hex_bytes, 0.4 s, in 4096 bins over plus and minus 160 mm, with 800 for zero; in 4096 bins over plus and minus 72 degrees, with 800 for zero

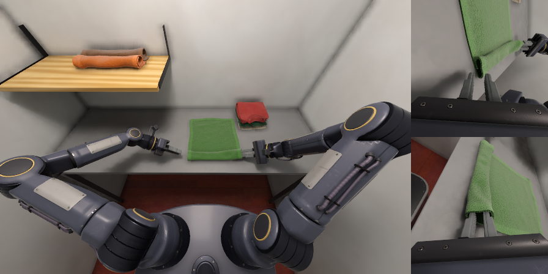R 196 630 378, -77 59 24, -19 -57 80, 13. L -144 616 379, 81 59 2, 57 -77 -28, 19. Base. Head 0 52. Camera 1468, 0 79 61, 100 0 0

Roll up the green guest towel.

800800800800800800E168157FE8057F77EBC7BD3F800800800800800
